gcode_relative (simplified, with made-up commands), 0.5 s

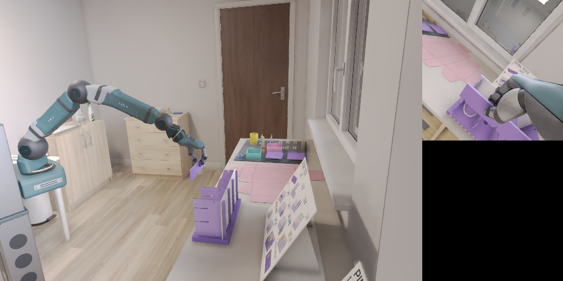R 536 -539 227, 13 -3 -99, 55 -83 9, 0, tips 15 38 124, 21 53 125, 4 51 125. Base. Camera -291 -1409 669, 69 66 -28, 68 -73 -5

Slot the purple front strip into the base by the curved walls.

G91 G1 X27.3 Y-32.6 Z-58.2 A-1.0 B-0.5 C0.7 S0.0
